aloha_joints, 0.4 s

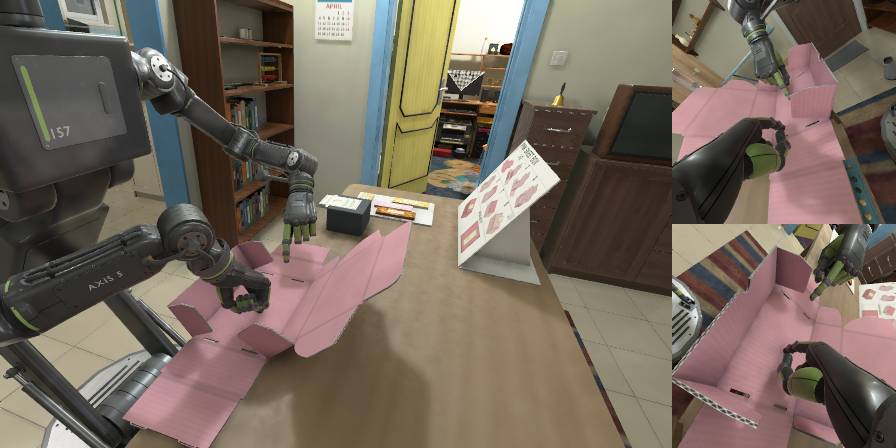R joints 34 25 -49 102 46 -79 -33, 432 -70 798, 17 -24 -95, 17 96 -22, 0, tips 33 78 94, 29 113 120, 5 40 64, -10 38 59, -22 38 55. L joints 19 48 -30 102 82 -60 -53, 420 195 808, 11 -12 -99, -29 95 -15, 0, tips 33 -78 95, 29 -110 121, 5 -40 64, -9 -38 59, -22 -38 55. Torso joints 420. Base. Camera 711 -452 1240, -25 86 -45, 95 31 5
[0.326, 0.836, -0.516, 1.780, 1.440, -1.051, -0.924, 0.00, 0.033, -0.078, 0.095, 0.029, -0.110, 0.121, 0.005, -0.040, 0.064, -0.009, -0.038, 0.059, -0.022, -0.038, 0.055, 0.596, 0.440, -0.848, 1.782, 0.803, -1.374, -0.584, 0.00, 0.033, 0.078, 0.094, 0.029, 0.113, 0.120, 0.005, 0.040, 0.064, -0.010, 0.038, 0.059, -0.022, 0.038, 0.055, 0.420, 0.000, 0.000, 0.000]

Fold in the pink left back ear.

[0.196, 0.914, -0.431, 1.835, 1.160, -0.851, -0.631, 0.00, 0.033, -0.078, 0.095, 0.029, -0.110, 0.121, 0.005, -0.040, 0.064, -0.009, -0.038, 0.059, -0.022, -0.038, 0.055, 0.600, 0.427, -0.880, 1.757, 0.769, -1.397, -0.580, 0.00, 0.033, 0.078, 0.094, 0.032, 0.104, 0.123, 0.005, 0.040, 0.064, -0.010, 0.038, 0.059, -0.022, 0.038, 0.054, 0.419, 0.000, 0.000, 0.000]
